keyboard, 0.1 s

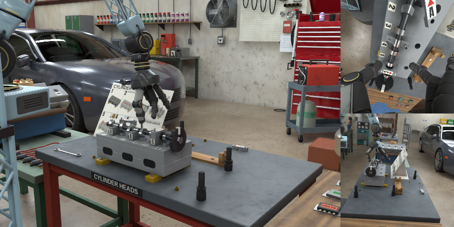R -85 306 1377, 11 99 -8, 41 3 91, 72, tips 0 -52 176, 30 124 157, 0 43 178, -30 125 157. Camera 524, 0 21 98, 100 0 0

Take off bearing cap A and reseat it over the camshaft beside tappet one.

> a16 r2 w21 i1 q6 j1 x21 thumb 0 3 0 middle 0 -4 0
